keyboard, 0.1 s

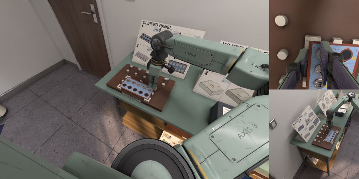R 109 443 417, 0 100 0, -43 0 -90, 20. Base. Camera 517, 0 77 64, 100 0 0

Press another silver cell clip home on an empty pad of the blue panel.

> d20 r1 w14 q5 z14
